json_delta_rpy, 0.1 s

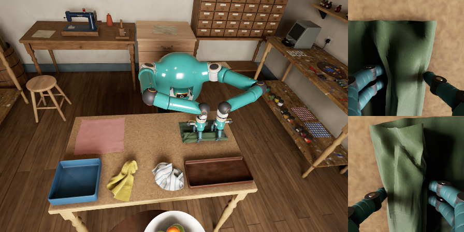R 470 62 19, -1 0 -100, -100 1 1, 54, tips 0 -36 145, 12 35 146, -12 35 147. L 471 182 21, 0 -1 -100, 100 0 0, 52, tips 0 35 146, 12 -33 146, -12 -34 147. Base. Camera 1290 -266 1000, -71 14 -69, 13 99 7

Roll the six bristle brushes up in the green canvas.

{"right": {"position": {"x": -0.6, "y": 0.0, "z": 0.1}, "rotation": {"roll": 0.0, "pitch": -0.7, "yaw": 0.0}, "grip": 0.50, "thumb": {"thumb_x": 0.0, "thumb_y": -7.7, "thumb_z": 0.0}, "index": {"index_x": 0.0, "index_y": 7.3, "index_z": 0.0}, "middle": {"middle_x": 0.0, "middle_y": 7.3, "middle_z": 0.0}}, "left": {"position": {"x": -1.5, "y": -0.1, "z": 0.2}, "rotation": {"roll": 0.0, "pitch": -0.7, "yaw": 0.0}, "grip": 0.50, "thumb": {"thumb_x": 0.0, "thumb_y": 8.8, "thumb_z": -0.9}, "index": {"index_x": 0.0, "index_y": -8.5, "index_z": 0.0}, "middle": {"middle_x": 0.0, "middle_y": -8.4, "middle_z": -1.0}}}
